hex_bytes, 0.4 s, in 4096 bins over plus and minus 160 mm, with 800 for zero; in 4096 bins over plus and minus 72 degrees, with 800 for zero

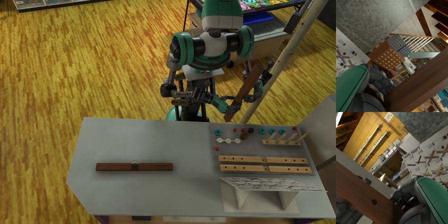R 447 891 743, 96 4 28, 28 1 -96, 33, tips 15 22 124, 21 70 125, 3 70 125, -13 70 122, -28 69 109. L 461 817 747, -96 0 -29, -29 -1 96, 34, tips 16 -24 124, 21 -73 126, 4 -73 126, -12 -63 121, -28 -68 109. Base. Camera 2077, 6 80 59, 100 -8 0

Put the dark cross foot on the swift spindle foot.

800800800800800800CE980080080080080080080080080080080080080080080080080080080080080095B7F18C481F7FE7718127FC7998138007D97FF7FF7D7800800800800
